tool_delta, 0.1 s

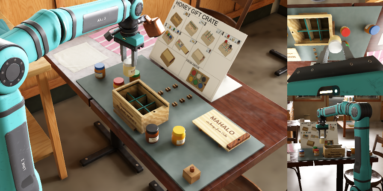R -50 746 1132, -1 100 0, -75 -1 66, 42. Camera 934, 0 63 78, 100 -1 0

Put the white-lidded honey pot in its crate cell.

R513432499501501511490
